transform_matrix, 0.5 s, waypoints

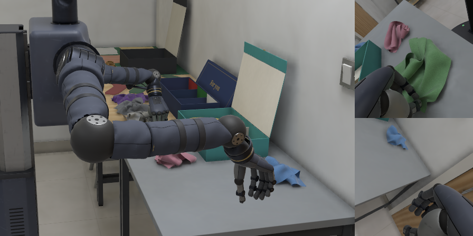R 454 -429 963, 0 0 -100, 86 51 0, 26, tips 15 26 124, 21 68 125, 4 67 125, -12 68 122, -28 69 109. L 423 505 817, 0 -1 -100, -3 100 -1, 0, tips 16 -41 123, 17 -54 124, 7 -45 63, -10 -43 56, -22 -42 51. Base. Camera -37 -1567 1556, 25 92 -31, 97 -25 2
right matrix: -0.507 0.862 -0.004 0.454 0.862 0.507 -0.002 -0.429 0.000 -0.004 -1.000 0.963; gripper: 0.026; thumb: 0.015 0.026 0.124; index: 0.021 0.068 0.125; middle: 0.004 0.067 0.125; ring: -0.012 0.068 0.122; little: -0.028 0.069 0.109
left matrix: -0.999 -0.034 0.000 0.423 -0.034 0.999 -0.011 0.505 0.000 -0.011 -1.000 0.817; gripper: 0.000; thumb: 0.016 -0.041 0.123; index: 0.017 -0.054 0.124; middle: 0.007 -0.045 0.063; ring: -0.010 -0.043 0.056; little: -0.022 -0.042 0.051
base: 0.000 0.000 0.000

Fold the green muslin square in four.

right matrix: -0.507 0.862 -0.003 0.453 0.862 0.507 -0.002 -0.429 0.000 -0.004 -1.000 0.963; gripper: 0.027; ring: -0.012 0.067 0.122; little: -0.028 0.069 0.110
left matrix: -0.999 -0.035 -0.007 0.422 -0.034 0.999 -0.019 0.499 0.008 -0.019 -1.000 0.849; thumb: 0.017 -0.053 0.118; index: 0.019 -0.042 0.119; middle: 0.007 -0.044 0.064
